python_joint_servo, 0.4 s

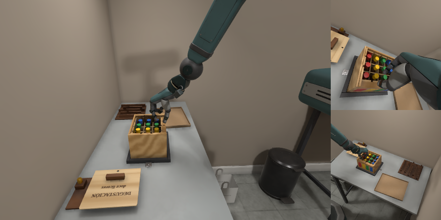R joints -63 54 99 -10 0, 322 547 955, 0 0 -100, 46 89 0, 12, tips 15 27 125, 15 66 125, 7 44 74. Torso joints 810. Base. Camera -238 520 1254, 91 1 -42, 1 -100 -1
arm.servo_j([-1.099, 0.946, 1.721, -0.169, 0.003])
arm.gripper.move(0.012)
arm.move_thumb(0.015, 0.027, 0.125)
arm.move_index(0.015, 0.066, 0.125)
arm.move_middle(0.007, 0.044, 0.074)
torso.move(0.810)
base.move(0.000, 0.000, 0.000)

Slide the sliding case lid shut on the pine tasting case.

arm.servo_j([-1.096, 0.945, 1.721, -0.168, 0.000])
arm.move_thumb(0.015, 0.028, 0.125)
base.move(-0.117, 0.004, -0.062)
